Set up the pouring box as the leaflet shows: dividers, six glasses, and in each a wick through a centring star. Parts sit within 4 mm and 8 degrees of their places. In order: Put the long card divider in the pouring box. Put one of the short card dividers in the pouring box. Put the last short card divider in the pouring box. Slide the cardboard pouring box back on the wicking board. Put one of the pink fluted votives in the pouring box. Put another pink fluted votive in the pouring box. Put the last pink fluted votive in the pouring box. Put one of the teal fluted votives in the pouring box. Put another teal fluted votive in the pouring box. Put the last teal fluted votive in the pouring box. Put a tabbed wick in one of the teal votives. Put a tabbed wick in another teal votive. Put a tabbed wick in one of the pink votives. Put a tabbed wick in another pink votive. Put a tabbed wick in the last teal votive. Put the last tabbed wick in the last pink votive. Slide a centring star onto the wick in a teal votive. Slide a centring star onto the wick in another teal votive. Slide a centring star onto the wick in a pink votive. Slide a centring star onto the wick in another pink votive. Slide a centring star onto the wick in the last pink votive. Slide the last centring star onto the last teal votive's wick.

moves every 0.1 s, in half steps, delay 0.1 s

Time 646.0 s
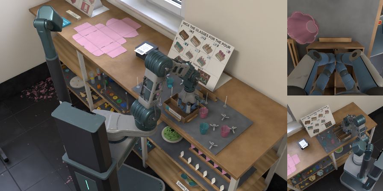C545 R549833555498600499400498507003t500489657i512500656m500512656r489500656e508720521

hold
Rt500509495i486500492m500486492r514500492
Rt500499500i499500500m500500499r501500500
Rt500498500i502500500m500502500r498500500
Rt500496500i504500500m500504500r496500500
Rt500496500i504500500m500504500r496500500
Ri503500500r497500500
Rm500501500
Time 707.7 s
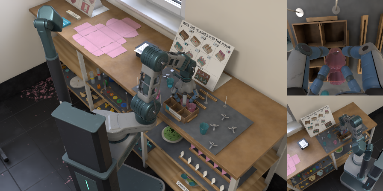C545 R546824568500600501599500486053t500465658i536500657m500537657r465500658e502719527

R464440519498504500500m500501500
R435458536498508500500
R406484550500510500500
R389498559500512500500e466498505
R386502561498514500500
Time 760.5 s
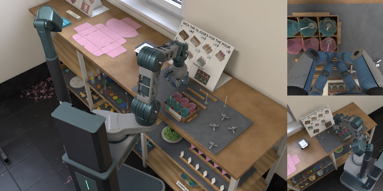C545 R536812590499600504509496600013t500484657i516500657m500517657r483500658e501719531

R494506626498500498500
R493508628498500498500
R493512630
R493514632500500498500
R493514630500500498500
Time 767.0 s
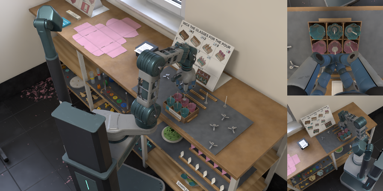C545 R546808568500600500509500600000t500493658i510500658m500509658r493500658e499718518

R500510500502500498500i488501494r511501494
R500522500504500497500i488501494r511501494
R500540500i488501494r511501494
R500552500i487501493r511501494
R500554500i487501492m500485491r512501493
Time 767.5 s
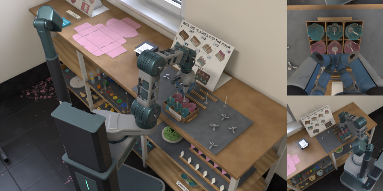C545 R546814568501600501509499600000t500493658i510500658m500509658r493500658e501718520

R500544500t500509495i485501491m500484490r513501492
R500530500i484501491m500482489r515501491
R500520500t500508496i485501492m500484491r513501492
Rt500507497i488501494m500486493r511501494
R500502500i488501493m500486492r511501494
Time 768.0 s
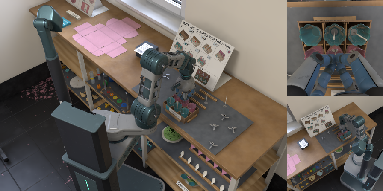C545 R546823568501600501509498600000t500493658i510500658m500509658r493500657e504719523

Rt500508496i486502492m500484491r512502493
Rt500509495i484502491m500483490r514502492
Rt500510494i483502490m500481488r515502490
Rt500505498i491501496m500490495r508501496
Rt500499500i501500500m500500501r499500500
Rt500498500i502500500m500502500r498500500
Rt500496500i504500500m500504500r496500500
Rt500491499i508500499m500508498r492500499
hold
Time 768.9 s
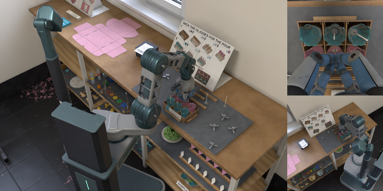C545 R546823568501600502509498600003t500489658i513500658m500512659r490500658e504719523

Rt500496500i502500500m500503499r495500500
Ri499500500
R500488500t500501500
R500468500
R500454500
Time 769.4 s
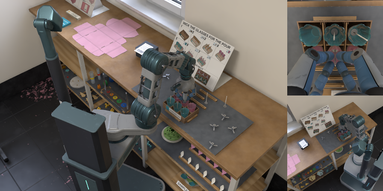C545 R546821568501600502509498600013t500484658i516500658m500517657r484500657e502719521

R502454500
R515466504
R536484509
R563500517
R591506527498500500500
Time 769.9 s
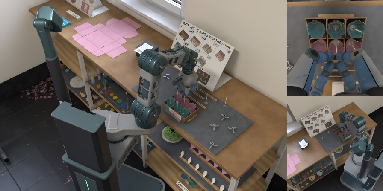C545 R551813569501600502509498600013t500484658i516500658m500516657r484500657e505719523

R608510531
R610516530498500500500
R593516525
R563512519
R534506509
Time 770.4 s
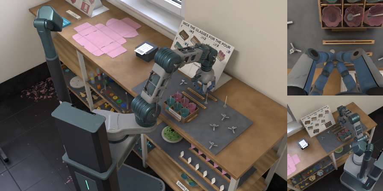C545 R576816576499600500509500600013t500484658i516500658m500516657r484500657e522729536

R513502504
hold
R500500500
hold
hold
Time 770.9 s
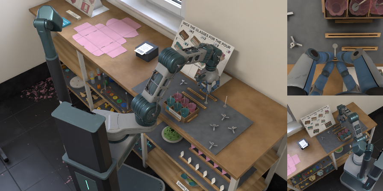C545 R579817577500600500509500600013t500484658i516500658m500516657r484500657e523729536

hold
R500504500
R500510502
R500520502
R498528500
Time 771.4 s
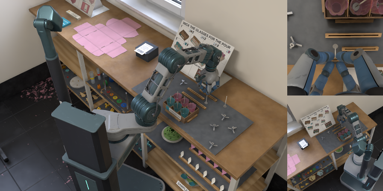C545 R579819577500600500509500600013t500484658i516500658m500516657r484500657e524730537

R500530500
R500526500
R500520500
R500512500
hold
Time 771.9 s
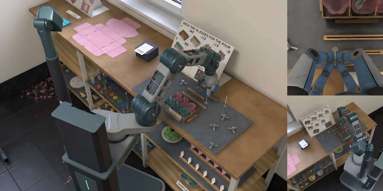C545 R579825577500600500509500600013t500484658i516500658m500516657r484500657e525731538

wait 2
Rt500505500i495500500m500495500r505500500
hold
Rt500505500i495500500m500495500r505500500
Rt500506500i494500500m500495500r505500500
Rt500506500i494500500m500494500r506500500
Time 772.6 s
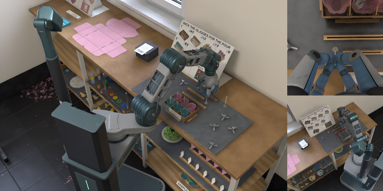C545 R579825577500600500509500600005t500488658i512500658m500512658r488500658e525731538

Rt500506499i494500499m500494499r507500499
Rt500506497i492500497m500493497r507500497
Rt500507496i491500496m500492496r509500496
hold
R500498500t500509495i487500493m500487493r512500493
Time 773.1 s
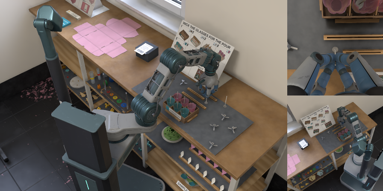C545 R579825577500600500509500600000t500492658i509500659m500510659r491500658e525731538

R498490500t500512493i482500489m500482489r517500489
R498476498i482500489m500481489r517500489e496498488
R491456491t500511494r516500490
R474432478m500482490r516500491
R452426461
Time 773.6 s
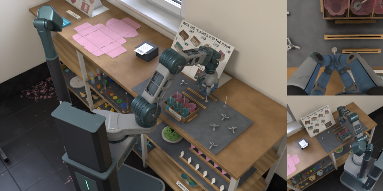C545 R578818576501600500509500600000t500493657i508500658m500509658r493500657e521728534

R429438444
R417460429
R410480424
R410496426
R414502428
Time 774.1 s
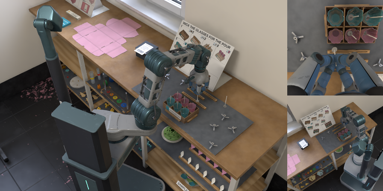C545 R558806560502600501509499600000t500494657i508500658m500509658r492500658e501718515

R429504442
R449504459
R472504478
hold
R498502498
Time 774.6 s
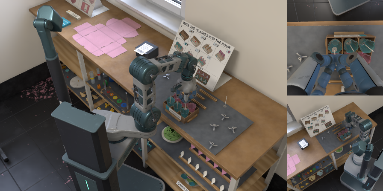C545 R544807549501600500509499600000t500494657i508500658m500509658r492500658e492717505

Rt500510495i483501490m500481489r517501490
hold
R500502500500500502500i482501490r517501490
R500510500503500504500i482501490r516501491
R500522500505500503500i482501490r516501490
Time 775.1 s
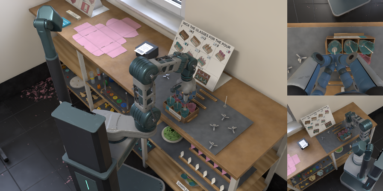C545 R544808549500600500509500600000t500493658i508500659m500509658r493500658e492717506

R500540500i482501489r517501490
R500552500i482501489m499481489r517501490
R500554500i482501489r516501490
R500546500i482502490m499481489r516502491
R500532500i482502490m499481489r516502491
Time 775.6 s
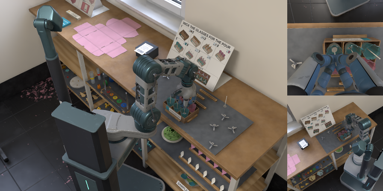C545 R544819549498600502509498600000t500493658i508500659m500509658r492500658e497717509

R500518500i482502490m499481489r516502491
R500508500i482502489m499481489r517502490
Ri482502489m499481489r517502490
Ri482502489m499481489r517502490
Ri483502490m499481489r517502490
Ri483502490m499481489r517502490
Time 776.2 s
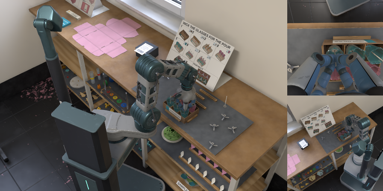C545 R544823549499600502509498600000t500493658i508500659m500509658r492500658e498717510

Ri483502490m499481489r517502490
Rt500505497i491501495m499490494r509501495
Rt500501500i499500500m500501500r499500500
Rt500498500i502500500m500502500r498500500
Rt500496500i504500500m500504500r496500500
Rt500490500i509500499m500508499r492500499
Rt500491499i508500498
Rt500495499i504500498m500503499r496500499
Rr499500500
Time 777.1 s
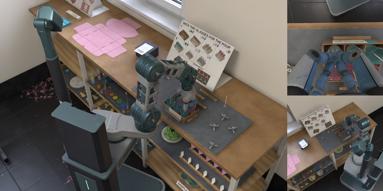C545 R544823549499600502509498600015t500483657i517500658m500518658r484500657e498717510

R500488500t500501500i499500500m500498500
R500468500
R500454500
R500454500
R515468506
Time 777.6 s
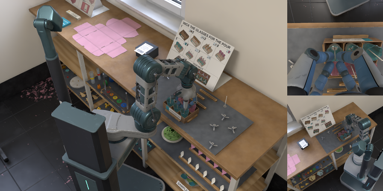C545 R544816549499600502509498600013t500484657i516500657m500516658r484500658e494717507

R539484515
R568498524
R596502532
R615504540500500498500
R622506543498500498500
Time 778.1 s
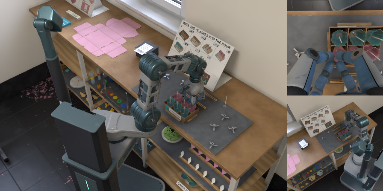C545 R560813554498600502509498600013t500484657i516500657m500516658r484500658e509720518

R624508542
R624510544499500496500
R622512543
R617512541499500496500
R598510534
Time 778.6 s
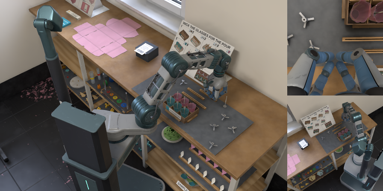C545 R592815565498600501509499600013t500484657i516500657m500516658r484500658e533736533

R568508524
R539502515499500496500
hold
R503500504
R500500500
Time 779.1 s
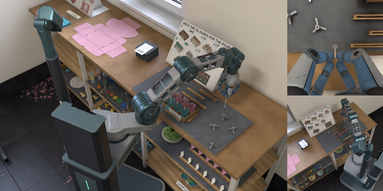C545 R605817569499600500509500600013t500484657i516500657m500516658r484500658e540744539

hold
hold
hold
R500504502
R500510502
R500520502
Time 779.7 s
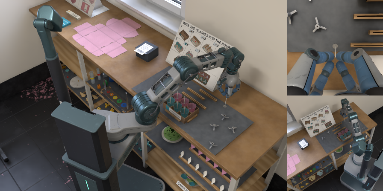C545 R605817569500600500509500600013t500484657i516500657m500516658r484500658e540744539

R500528500
R500530500e505510495
R500526500
R500518498
R500512500
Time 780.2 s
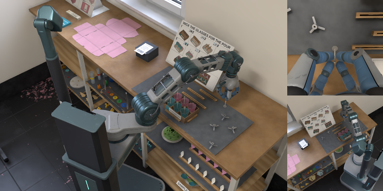C545 R605824569500600500509500600013t500484657i516500657m500516658r484500658e541746538

hold
hold
hold
Rt500504500i495500500m500495500r505500500
hold
Rt500505500i495500500m500494500r505500500
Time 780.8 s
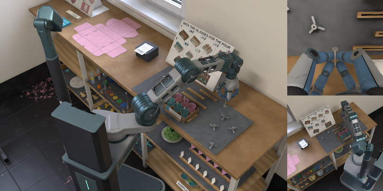C545 R605825569500600500509500600008t500486657i514500657m500514658r486500658e541746538

Rt500505500i495500500m500494500r505500500
Rt500505500i494500500m500494500r506500500
Rt500506500i493500499m500494499r507500499
Rt500505497i493500496m500492495r508500496
Rt500507497i490500495m500489495r510500495
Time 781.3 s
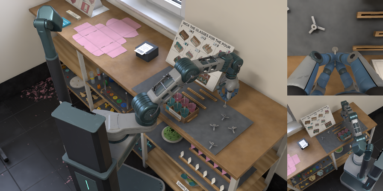C545 R605825569500600500509500600002t500489659i511500660m500511660r489500660e541746538

Rt500509496i488500494m500487494r512500494
Rt500511495i485500492m500484492r515500492
R498496500t500512493i482500490m500481489r518500490
R498482500m500481489
R494464499
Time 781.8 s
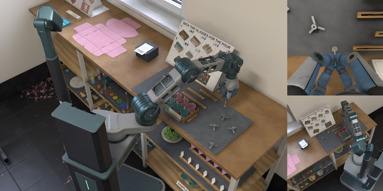C545 R605824569500600500509500600000t500492658i509500658m500508659r492500658e541746538

R473440494
R443424486
R410424479
R387442472
R374468470
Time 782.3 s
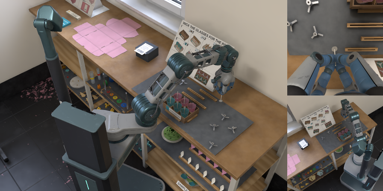C545 R591808566501600500509500600000t500492658i508500658m500508659r492500658e525729531

R370488469
R374502470
R383508473e425472442
R412510479
R443510484
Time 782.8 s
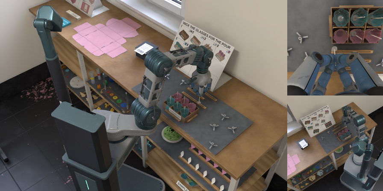C545 R560806559501600500509500600000t500492658i508500658m500508659r492500658e503719516

R473506494
R490502499
R498500500t500511494i483500490m500480488
hold
hold
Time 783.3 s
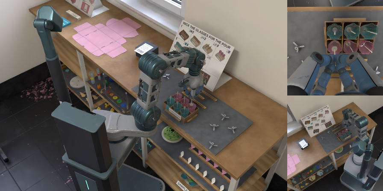C545 R554807558500600500509500600000t500492658i508500658m500508659r492500658e502718515

R502512500504500499500
R502524500510500497500
R500540498
R500550498504500499500
R500554500
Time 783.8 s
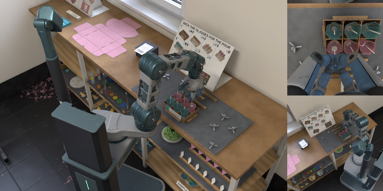C545 R555813558501600504509496600000t500492658i509500658m500508659r492500658e503719515

R500546500
R498532500
R498518500
R500508500
hold
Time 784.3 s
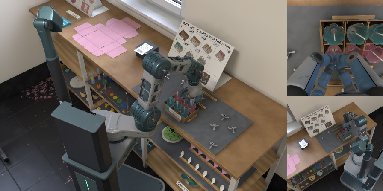C545 R555823558501600505509495600000t500492658i508500658m500508659r492500658e506719517

R500502500
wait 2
Rt500505497i492500495m500490494r509500495
Rt500499500i501500500m500499500r501500500
Rt500498500i502500500m500502500r498500500
Rt500496500i504500500m500504500r496500500
Rt500492499i508500499m500509499r491500499
Ri507500499m500508498
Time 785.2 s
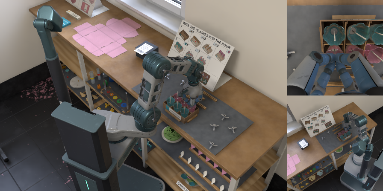C545 R555823558501600505509495600003t500489658i512500658m500511659r489500658e506720517

Rt500497500i503500500m500505499r495500500
Rm500501500r499500500
R500488500i499500500m500499500
R500468500
R500454500
